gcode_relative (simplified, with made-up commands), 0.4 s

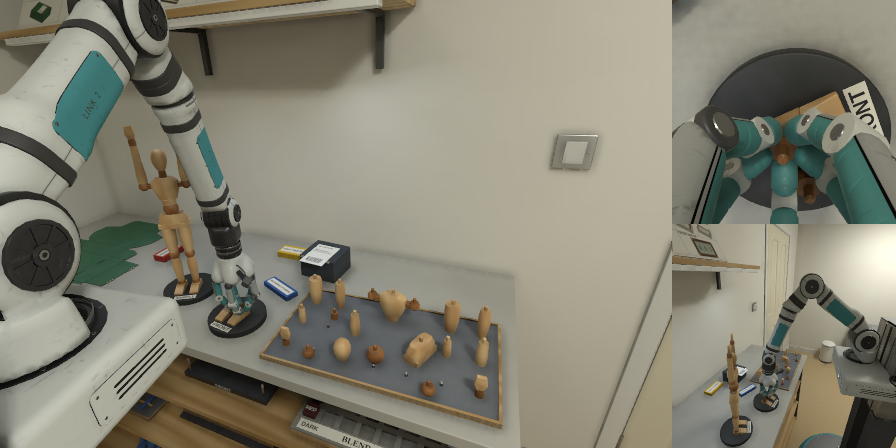R 509 45 50, 0 -3 -100, 8 100 -3, 14, tips 0 -15 146, 14 -5 148, 9 12 147, -9 13 146, -15 -5 147. Camera -141 -408 600, 88 26 -41, 26 -96 -4

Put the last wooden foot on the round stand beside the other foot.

G91 G1 X-0.6 Y-0.4 Z-2.8 A0.0 B0.0 C0.0 S0.2
